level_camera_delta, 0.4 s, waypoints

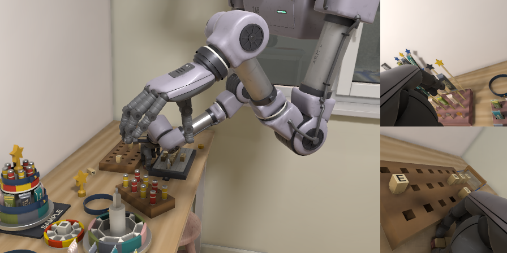R -137 602 1258, -3 100 4, -32 -5 95, 7, tips 15 31 125, 22 62 125, 5 43 75, -11 40 67, -27 38 59. L -44 225 594, -16 99 -6, 92 17 34, 96, tips 15 12 123, 26 -105 124, 5 -106 125, -16 -106 122, -40 -102 103. Base. Camera 620, 2 33 94, 100 -5 0

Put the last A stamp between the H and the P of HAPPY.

R500501500500500500493t500506500i499496500m500500500r500500500l500499500
